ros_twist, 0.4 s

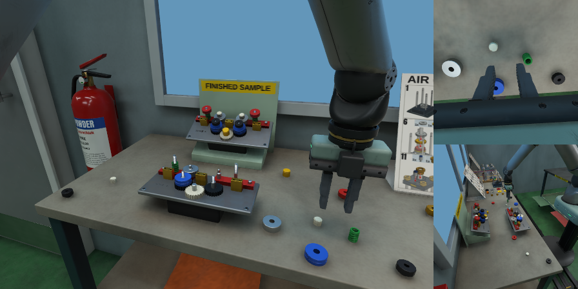R 502 -230 73, 0 0 -100, 0 -100 0, 30. Base. Camera 92 -137 345, 87 29 -39, 31 -95 -1

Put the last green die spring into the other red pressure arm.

twist: {linear: {x: -0.011, y: -0.086, z: -0.032}, angular: {x: 0.01, y: 0.01, z: 0.00}}
gripper: {position: 0.030}
cmd_vel: {linear: {x: 0.000, y: 0.000}, angular: {z: 0.000}}
